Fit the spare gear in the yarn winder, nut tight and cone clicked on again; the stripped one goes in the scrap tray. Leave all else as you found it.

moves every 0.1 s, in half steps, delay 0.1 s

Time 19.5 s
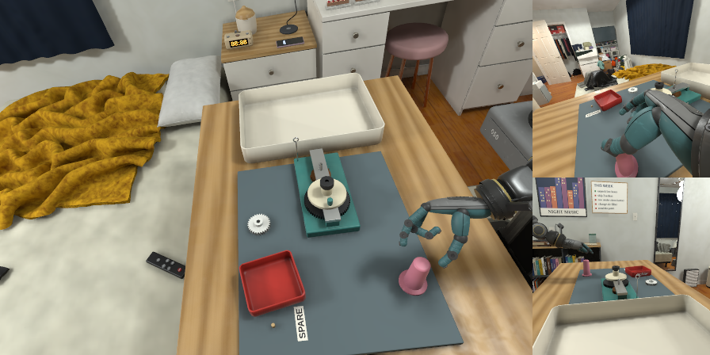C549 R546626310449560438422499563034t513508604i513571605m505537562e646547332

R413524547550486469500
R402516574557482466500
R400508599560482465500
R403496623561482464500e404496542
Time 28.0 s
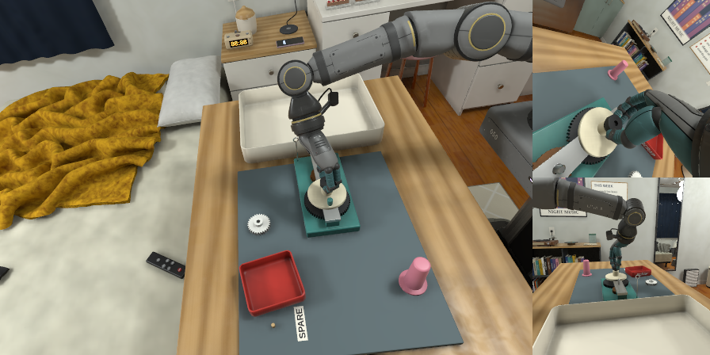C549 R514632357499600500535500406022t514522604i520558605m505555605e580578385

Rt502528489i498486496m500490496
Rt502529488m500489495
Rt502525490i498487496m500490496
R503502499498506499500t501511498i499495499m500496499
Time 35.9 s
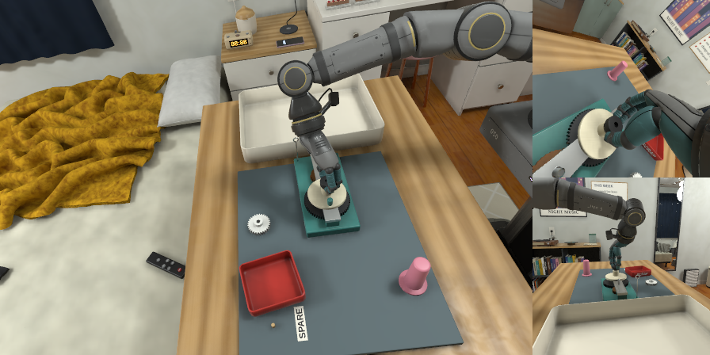C549 R514632356500600500528500404027t514518605i520557605m506557605e581576387

R503502502498614499500t500495500i500507500m500506500
R503504502500624500500t499496500m500506500
R503504502500630500500t499498500i500504500
R502504504500630500500
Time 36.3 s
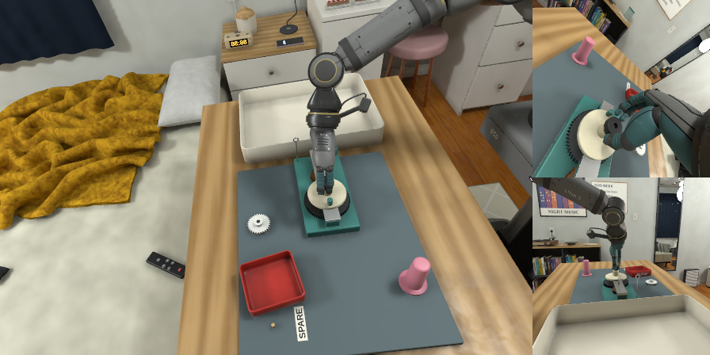C549 R514632356500600500467500406036t514514605i520563605m506562605e591557393

R503506502500628500500
R501506503500624500500
R499504502502616501500
R497500501501608503500e541486347
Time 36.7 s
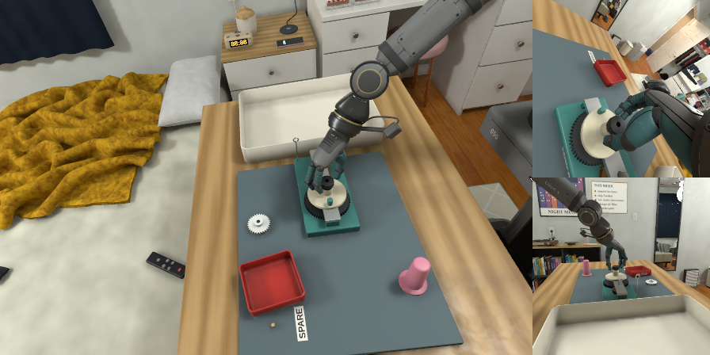C549 R515633357502600500411502455038t513514605i520564605m506564605e600544382

R498498499501608503500e539510338
R497498501502612501500
R496496499504618501500
R494492498506624502500
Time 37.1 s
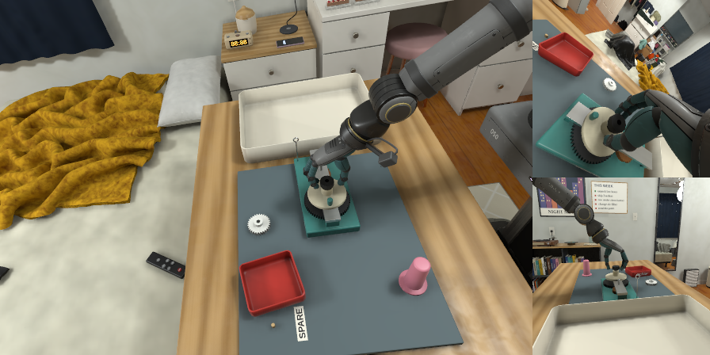C549 R515634357502600498402502518038t513514605i520564605m506564605e605544356

R495492497506628502500
R498496496506632502500
R499502497504632501500
R501504498503632499500
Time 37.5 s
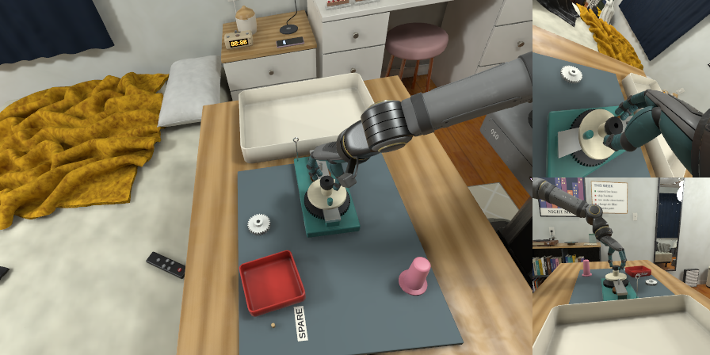C549 R514632357500600498440502580038t513514605i520564605m506564605e606561335

R500506500503620499500
R502506501501602498500
R502506501501582498500
R505504503500554500500
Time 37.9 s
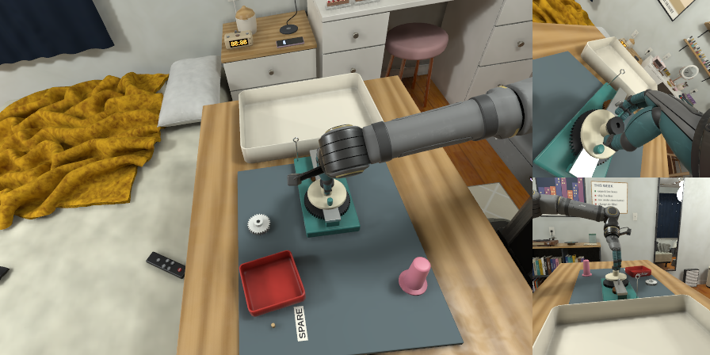C549 R514632357500600500508500600038t513514605i520564605m506564605e592578340

hold
R503500502498508499500
R501500503
hold
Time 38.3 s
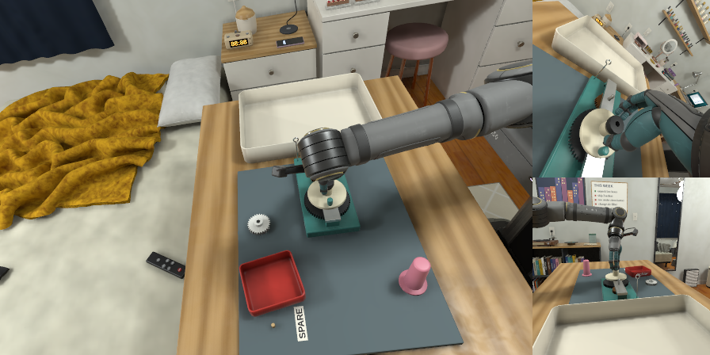C549 R514632357500600500531500595038t513514605i520564605m506564605e585585349

hold
Rt500504500i500497500m500497500
Rt500507500i500495500m500495500
Ri500494500
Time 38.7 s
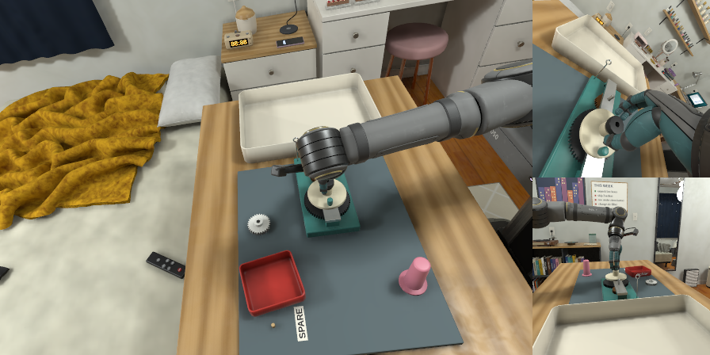C549 R514632357500600500531500595035t513515605i520563605m506563605e585585350

Rt500505500i500494500m500495500
Rt500504500i500495500m500495500
Rt501516496i499493498m499493498
Rt503532487i498485495m499486494
Rt504537481i497482493m499483491
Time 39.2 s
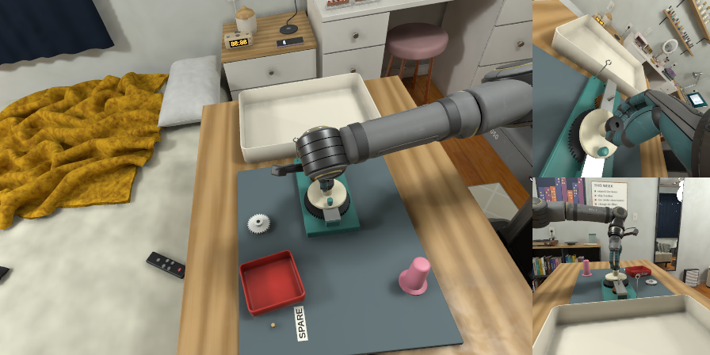C549 R514632357500600500531500595022t514522605i521557605m505558605e585585350

R500502500500496500500t503532485i497485494m499485493
R499502502500480500500t502531487i497484495m499484494
R499500502500456500500t502528489i498485496m499486495
R502500501500422500500t501525490i499486496m500487495
R502500501500396500500t501522492i499489497m500489496
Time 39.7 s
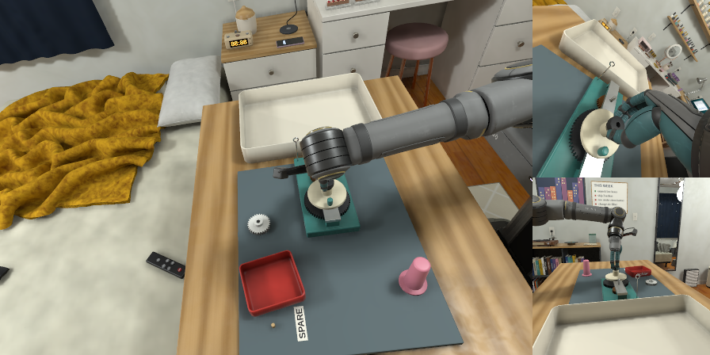C549 R514632357500600500522500598022t513523604i520556605m505557605e588582345

R503502502500378500500t501517495i499491498m500491497
R502502504502372501500t501514496i499493498m500493498
R502502504502370501500t501512497i499494498m500494498
R501504503500372500500t501511497i499495498
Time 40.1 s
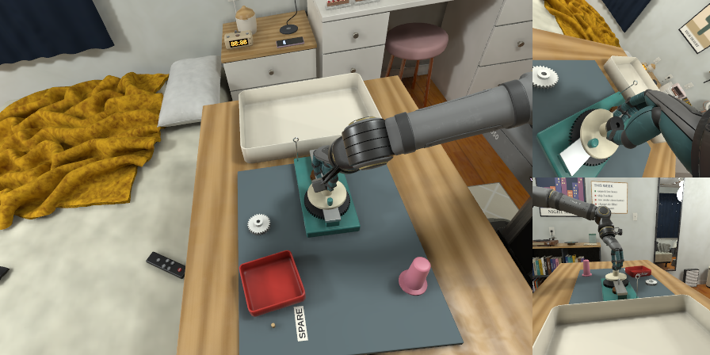C549 R514632357501600499458501591023t513522604i520556605m505557605e603566334

R501504503500372500500t500513497i499495499
R501506503498374499500t500517495i499492498m500492497
R501504503499380502500t501523492i498489497m500490496
R501502503499388502500t501524492i498488497m500489496e475448669
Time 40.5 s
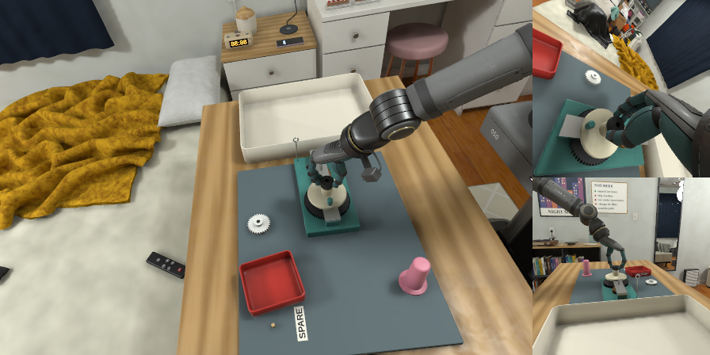C549 R514633357501600500407501536023t514522604i520557605m505557605e607548347

R499502502499392502500t501525491i498487496m500488496e474476664
R499502502497392501500t501526490i498486496m500487495
R498500503497388501500t501525491i498487496e467524642
R496500502496382499500t501524492m500487496
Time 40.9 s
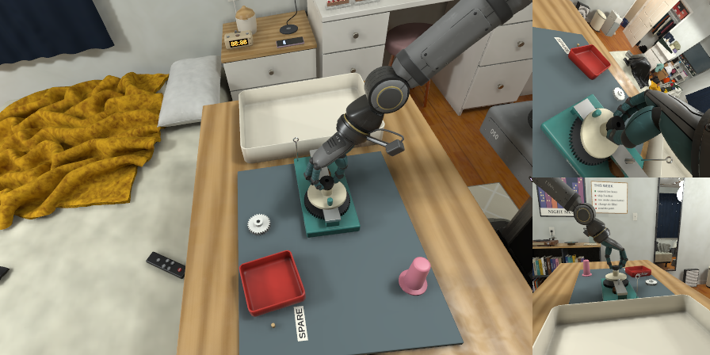C549 R515633357501600502404501472022t513523604i520556605m505558605e602542374

R496500502496376499500t502523492i499489497m499488496
R496500502496372499500t502522492i499490497m499490496
R496500502496372499500t502520493i499492498m499491497
R496500502496372499500t501518495i499494499m500493498
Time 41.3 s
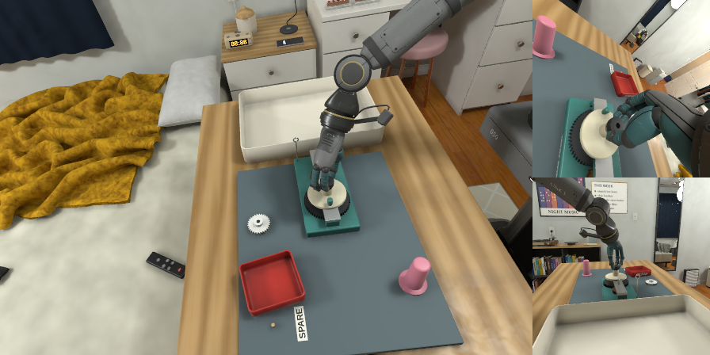C549 R515632357500600502446502416022t513521605i520555605m505556605e595551391

R496500502497376498500t500517495i499495499m500494498
R496500502497392498500t498517495m500495498
R499502502498416499500t497515496i499495499m500496499
R501502503498450499500t496514497i499495499m500497499
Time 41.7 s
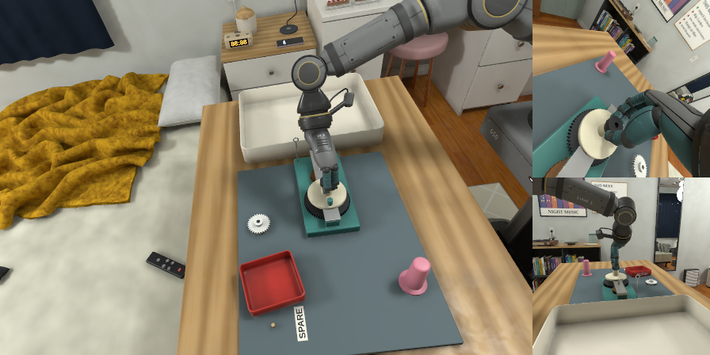C549 R514632357499600500516500401023t515520605i520556605m505556605e583571390

Rt496515496i499494498m500496498
Rt496514496
Rt496514496i499495498
Rt497516495i499494498m500494498
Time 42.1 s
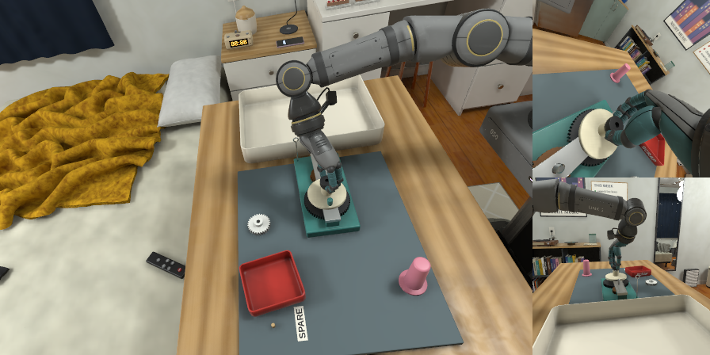C549 R514632357499600500538500407023t514521605i520556605m505557605e579581384

Rt498512497i499495499m500496499
R498502499501508498500t500503500i500499500m500499500
R498500499501522498500t500499500i500501500m500501500
R497500501498552499500t500498500i500501500m500502500
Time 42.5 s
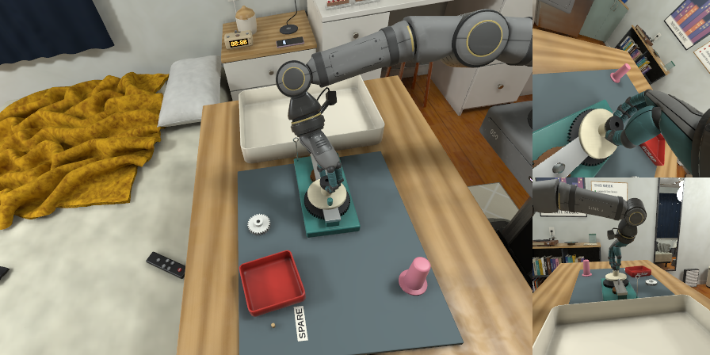C549 R514632357499600500537500407024t514521605i520557605m505557605e579580384

R501502503498580499500t499499500i500502500m500503500
R502502504498602499500t499499500i500503500m500503500
R503502502498618499500t499495499i500506500m500505500
R503504502500626500500t499496499
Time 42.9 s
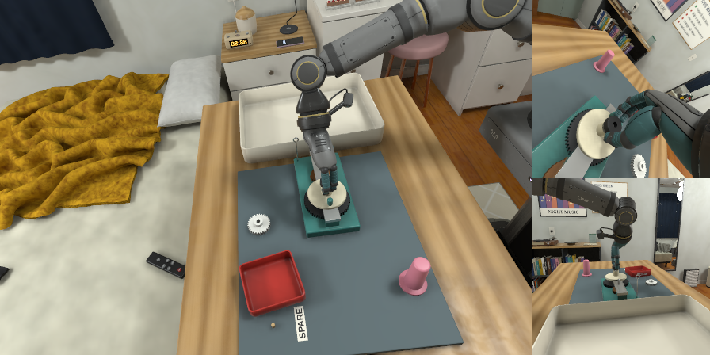C549 R514632356500600500499500400029t514517605i520559605m505560605e586566392

R503504502500632500500t499497499
R502506504500630500500t499500500
R502506504500628500500m500501500
R501504503500622500500
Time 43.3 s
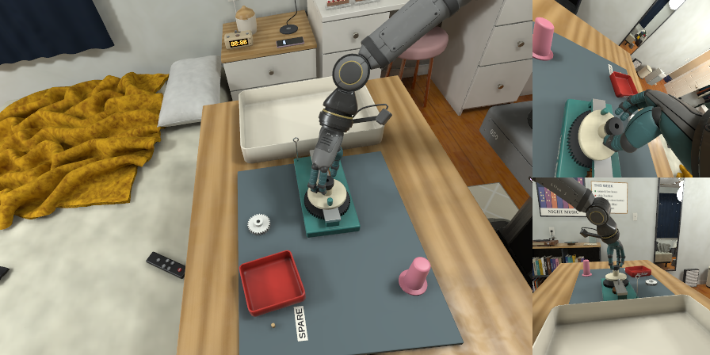C549 R514632356501600501431501428038t513513604i520564605m505564605e597548390

R499502502502614501500
R497500501501608503500e539488345
R497498501501608503500
R497498501502612501500e533540337
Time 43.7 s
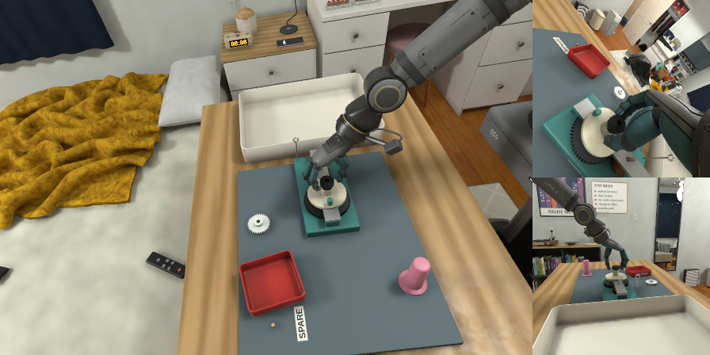C549 R515633357502600499401502489037t513514604i520564605m505564605e603542368

R496496499503620502500
R496494499506626502500
R497494498506630502500
R498498496506630502500
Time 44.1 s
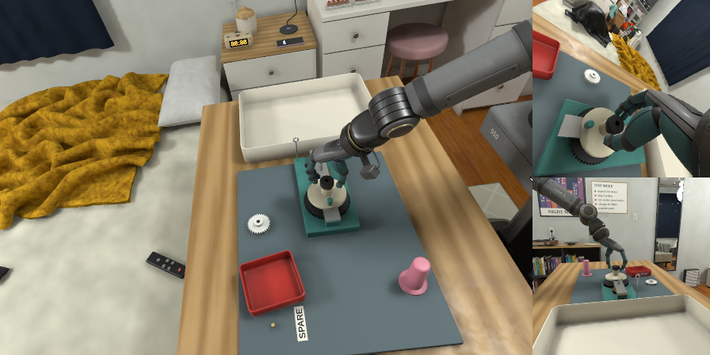C549 R514633357501600498417502555037t513514604i520564605m505564605e607551342

R499502497504632501500
R501504498503632499500
R500504500501618498500
R502504501501598498500
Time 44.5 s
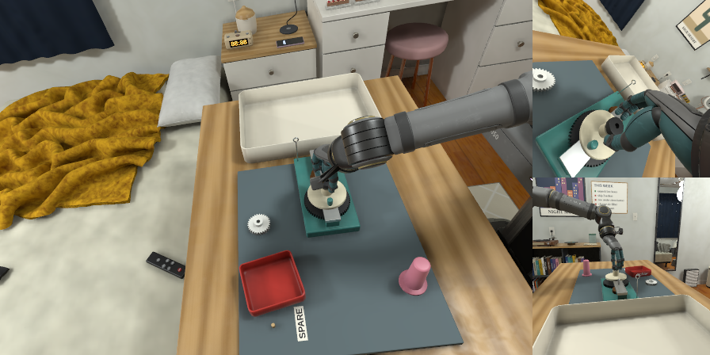C549 R514632357499600499479501598037t513514604i520564605m505564605e599570335

R503506502501576498500
R503504502501546498500
R502504504498522499500
R502502501498506499500
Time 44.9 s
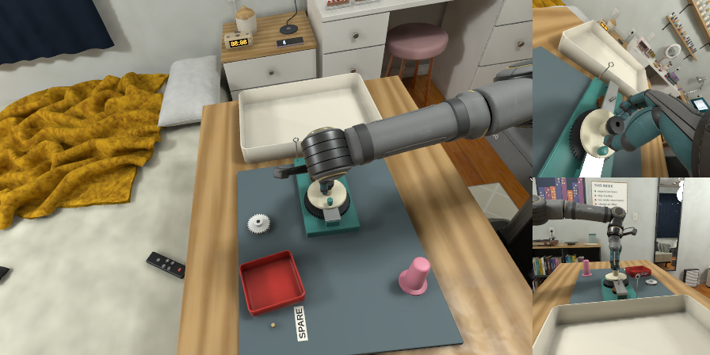C549 R514632357499600501529499596037t513514604i520564605m505564605e586584348

R502502501
hold
Rt500504500i500496500m500496500
Rt500505500i500495500m500495500
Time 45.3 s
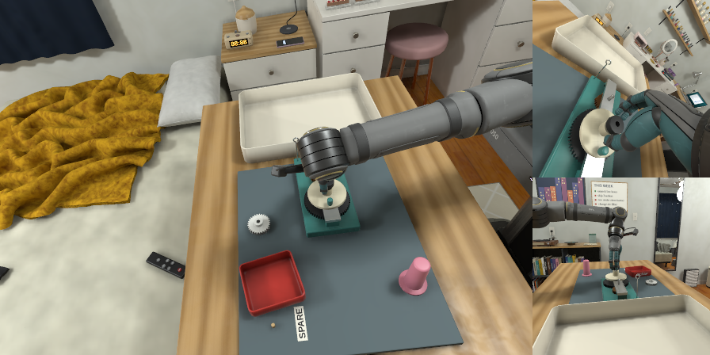C549 R514632357500600500531500595037t513514604i520564605m505564605e585585350

Rt500505500i500495500m500495500
Rt500505500i500495500m500495500
Rt500504500i500495500m500495500
Rt500504500m500499500
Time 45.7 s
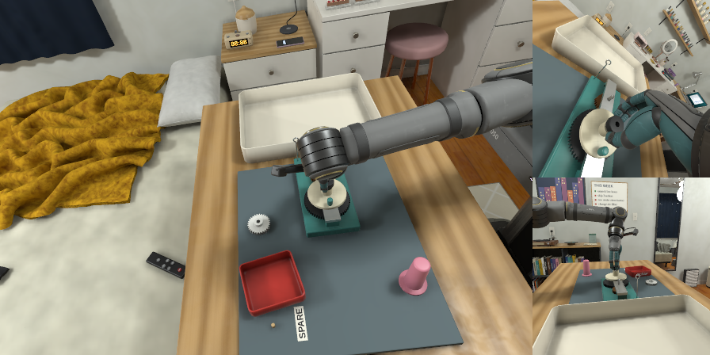C549 R514632357500600500531500595026t513520605i520558605m505559605e585585350

Rt501511497i499495498m500495498
Rt502526491i498487496m499488495
R499502502500494500500t504534484i497482493m499483492
R499502502500474500500t502526490i498486496m500487495
R499500502500448500500t502519493i498489497m500490496
R501500503500416500500i498490497
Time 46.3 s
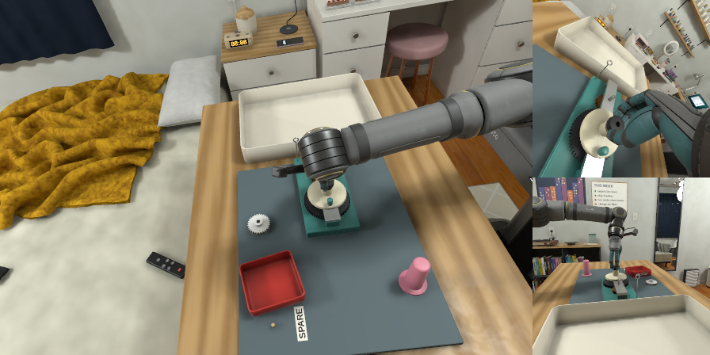C549 R514632357500600500527500596021t513523604i520556605m504557605e586584348

R501500503500392500500
R501500503500376500500
R501500503500372500500
R501500503500372500500
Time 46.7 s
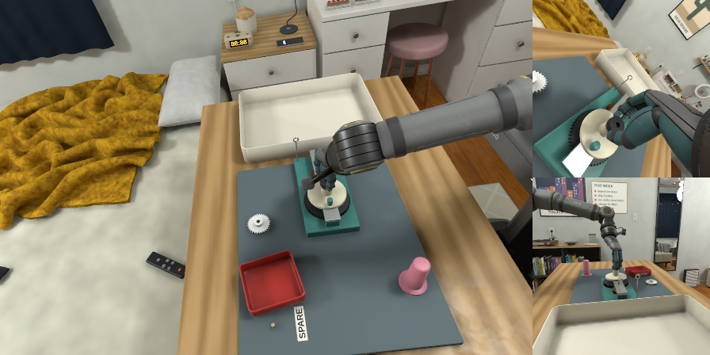C549 R514632357500600500472501596022t513522604i520556605m504557605e600568335

R501502503499372502500t502519494m501492497
R501504503499372502500t501519494i499491497
R502504501499374502500
R500502500499380502500e481430656
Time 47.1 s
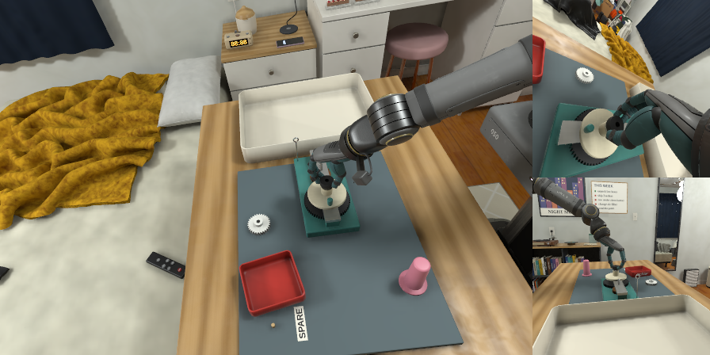C549 R514632357501600499413501550022t514522604i520556605m505556605e607551343

R500502500499388502500t500520493m500491497
R499502502499392502500t501524491i498487496m500488495e473484658
R497500501499392502500t502526490i498486496m500487495
R497500501497386501500t503527490m499486495
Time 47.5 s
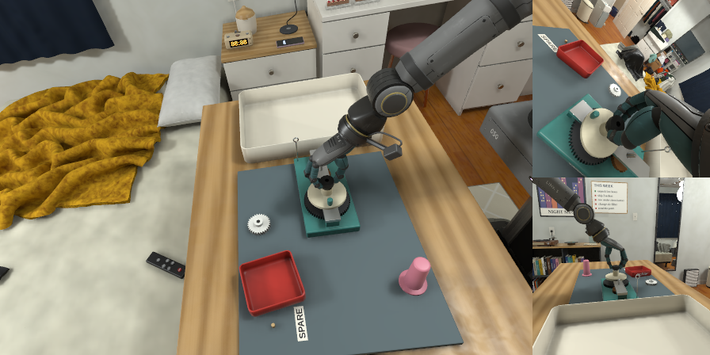C549 R515632357501600501401501484022t513523604i521557605m505557605e603542369

R497498501497380501500t503527489
R497498501496374499500t503526490m499487495
R497498501496372499500t503524491i498489497m501489496
R497500501496372499500t503522492i498491497m501491496
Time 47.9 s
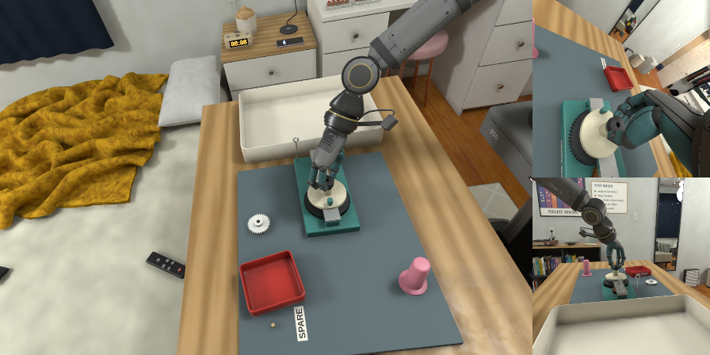C549 R515632357500600502434501425021t512522604i521555605m504556605e597548389

R497500501497372501500t503521493i498492498m501492497
R497500501498380499500t502519494m500493497
R497500501498396499500t501518495i498493498m500494498
R500502500499422497500t499517495
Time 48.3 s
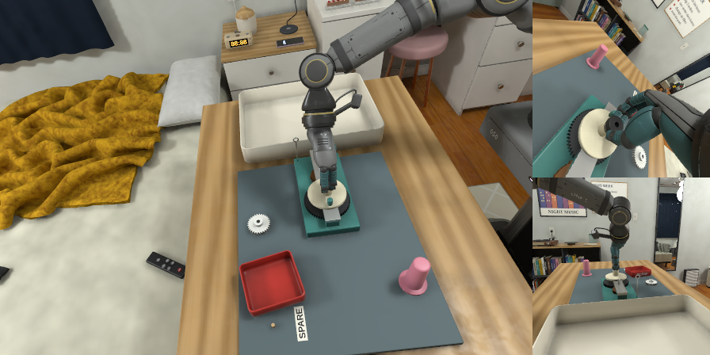C549 R514632357499600500503500400022t514521604i520556605m505556605e585566392

R502502501499456497500t498516495m500495498
R503502499501480498500
Rt497517494i499491497m500493497
R502500501500500500500t498521493i499489497m500491497
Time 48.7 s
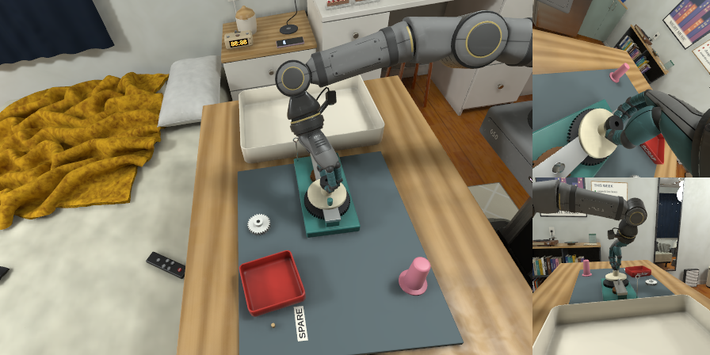C549 R514632357500600500537500407023t515522604i520557605m505557605e579581384

R500500500t499524491i499488496m500490496
R500500500t500526490i498487496m499489495
hold
R500500500500504500500t500515496i499493498m500494498
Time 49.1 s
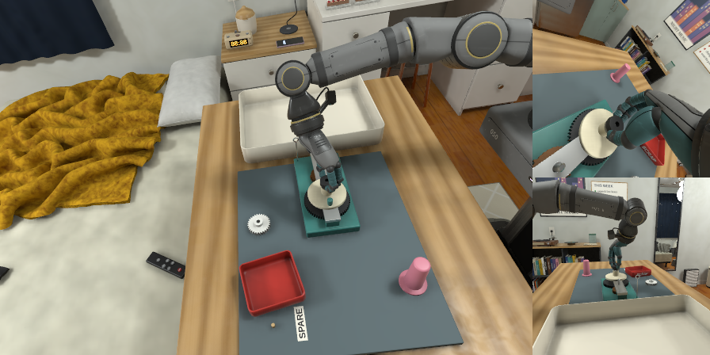C549 R514632357500600500538500407022t513522604i521556605m505557605e579581384

R498500499500510500500t500501500i500499500m501499500
R498500499500528500500t500499500i500501500m501501500
R498500499500556500500t500499500i500502500m500502500
R502502501498582499500t500499500i500502500m500503500
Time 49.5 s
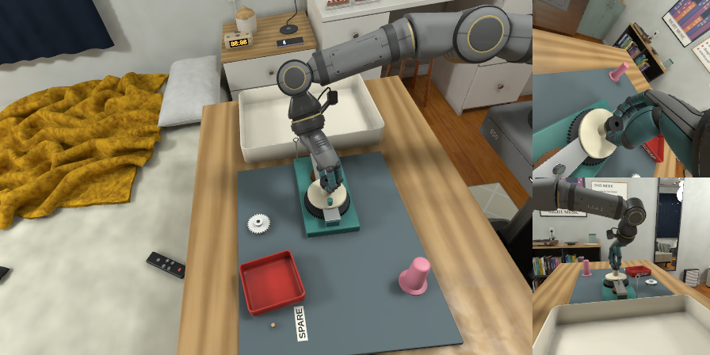C549 R514632357499600500533500406025t513520604i521557605m506557605e580578386

R502502501498604499500t500498500i500502500m500503500
R503502502498620499500t500495500i500505500m500505500
R503502502501628498500t501495500i499505500
R503502502500632500500
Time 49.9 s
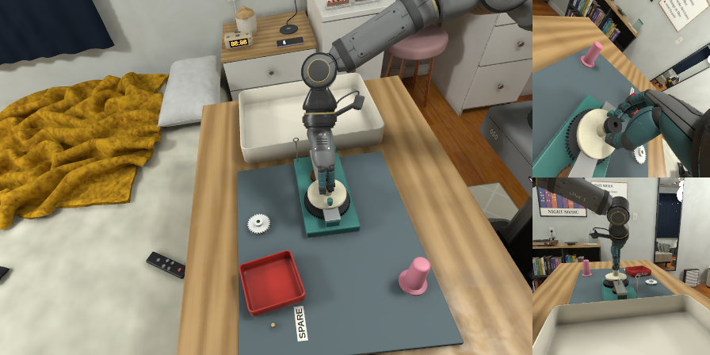C549 R514632357500600500479500402031t512517604i521560605m506561605e589560394

R503504502500630500500t500499500
R502506504500628500500
R501504503500620500500
R499502502502612501500
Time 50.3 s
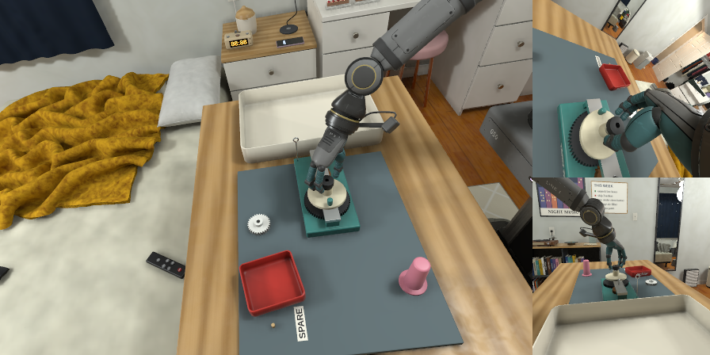C549 R515632357501600500416501445037t513514604i520564605m506564605e599545385

R498500499501606503500e539494343
R497498501502610501500e536520336
R496498502503614502500
R494494501505622503500
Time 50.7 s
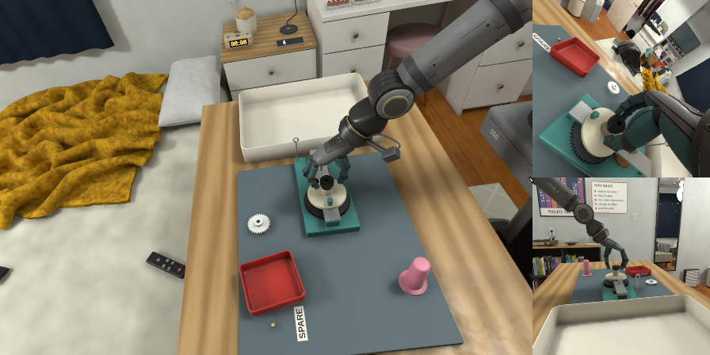C549 R515633357502600498400502508037t513514604i520564605m506564605e605543361

R495492497505626503500
R496494495506630502500
R498498496504632501500
R499502497506632499500
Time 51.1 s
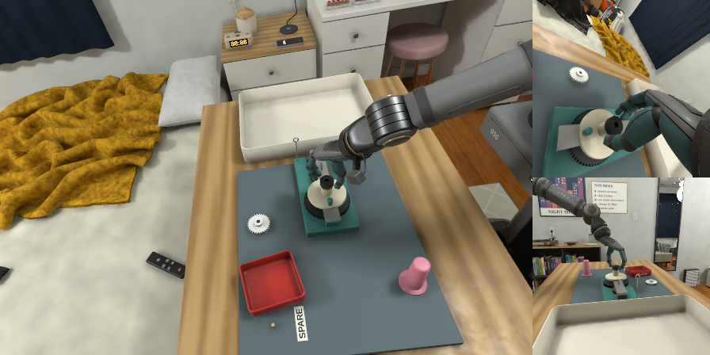C549 R514632357500600498431502572037t513514604i520564605m506564605e607557337

R501504498503630499500
R502506501501614498500
R501506503501596498500
R503504502501570498500
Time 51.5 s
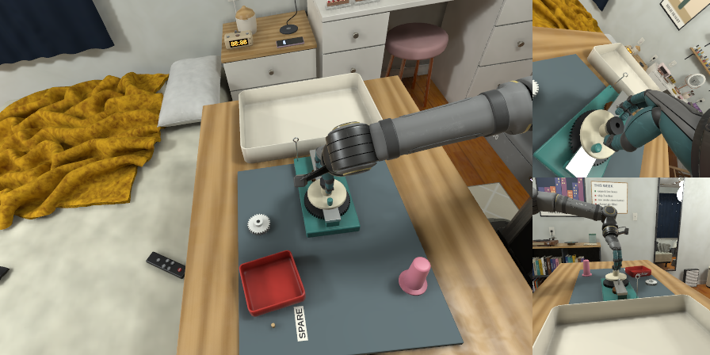C549 R514632357499600500500500600037t513514604i520564605m506564605e594575339

R505504503500540500500
R505502503498518499500
hold
hold
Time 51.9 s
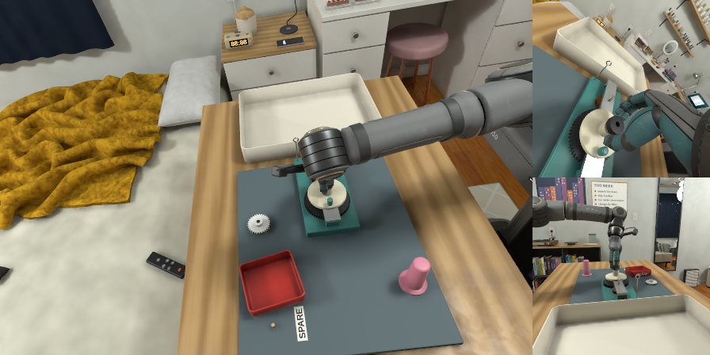C549 R514632357500600500531500595037t513514604i520564605m506564605e585585349

R499502502
hold
hold
hold
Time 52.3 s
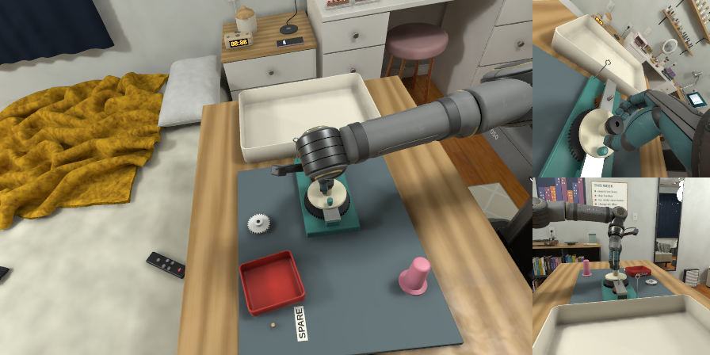C549 R514632357500600500532500595037t513514604i520564605m506564605e584586351

Rt500506500i500495500m500495500
hold
hold
Rt500504500i500496500m500495500
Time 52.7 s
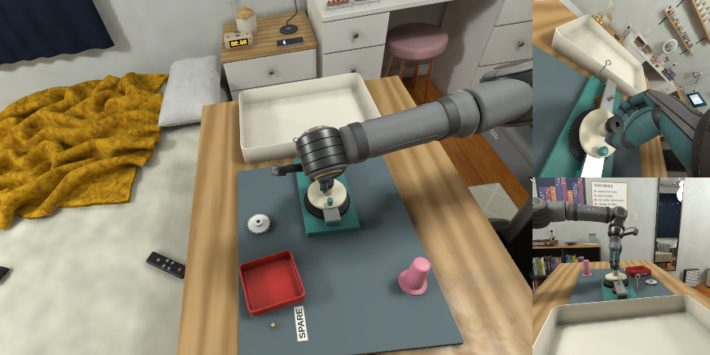C549 R514632357500600500531500595029t513519604i520560605m506560605e584586351

Rt500504500i500496500
Rt500504499i500498499m500498499
Rt502522493i499490497m499491496
Rt504536483i498483494m499483492
R499502502500490500500t505539480i497480493m499481491
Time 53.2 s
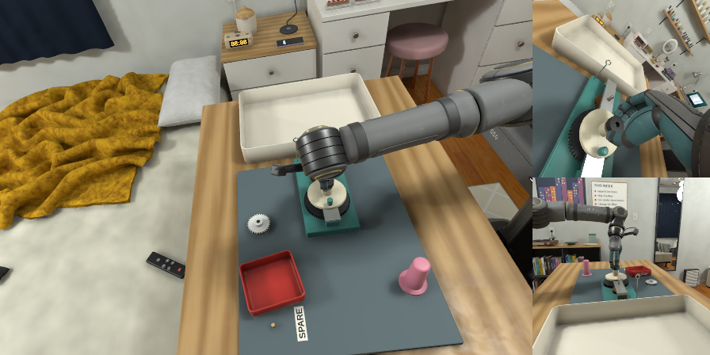C549 R514632357500600500531500595023t513522604i521557605m505558605e584586351

R501500503500470500500i497480493m499480491
R501500503500442500500t505536482
R501500503500410500500t505533484i497483494m500482492
R501500503500388500500t504529487i497486495m502485494
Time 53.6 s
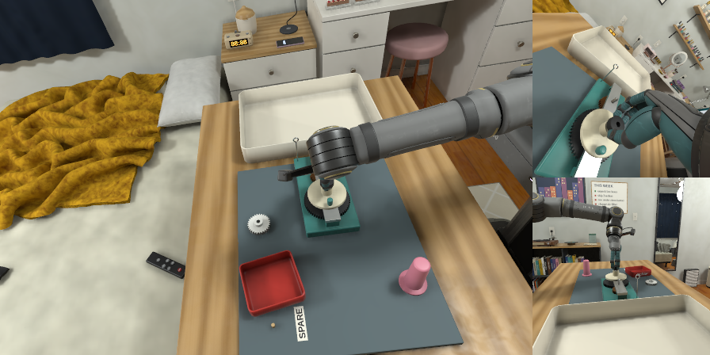C549 R514632357500600500511500599020t513523604i521556605m502556604e589580344

R502500504502376501500t503524491i497489497m502488496
R502500504502372501500t502520493i498491498m502490497
R501502503500372500500t502517495i499492498m501491497
R499504504500372500500t501515495i499493498m501493497
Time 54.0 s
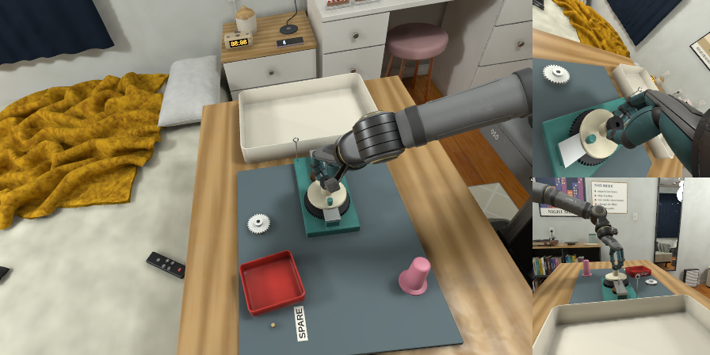C549 R514632357500600500442500582022t513522604i520557605m505557605e604563335

R499506504498372499500t500513497i499494499m500494498
R501504503499374502500t499513496
R500504500499382502500t499518495i498492498m500492498e479434664
R499502502499390502500t500521493i498489497m500490497e476462665
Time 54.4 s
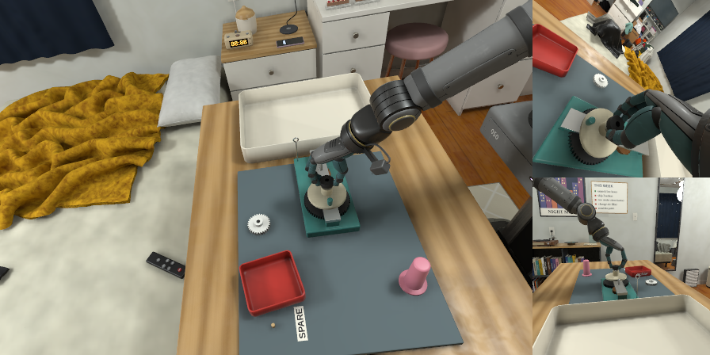C549 R515632357501600500402501521022t514522604i520557605m505557605e607546351

R499502502500394500500t500523491i498487496m500488495e471488657
R497502501498392499500t501524491
R497500501496386499500e464532635
R497500501496378499500m500487495
